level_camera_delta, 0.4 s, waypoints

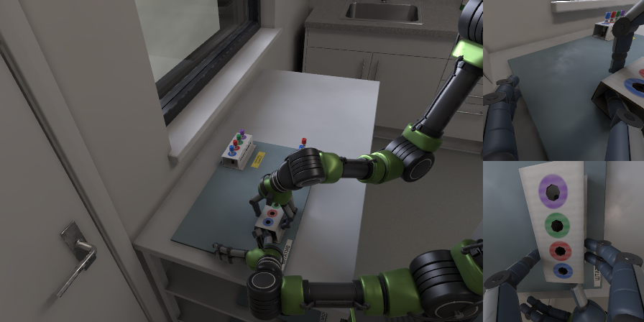R 49 726 595, -5 100 2, 91 6 -42, 63, tips 0 -42 145, 12 38 146, -12 38 146. L -40 749 540, -51 38 77, 85 11 52, 126, tips 0 75 145, 12 -74 147, -12 -74 147. Base. Camera 778, -3 65 76, 100 5 0

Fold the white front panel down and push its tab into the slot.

R500500500500500500489t500504500i500498500m500498500 L501510500495501504500t500498501 B500500500
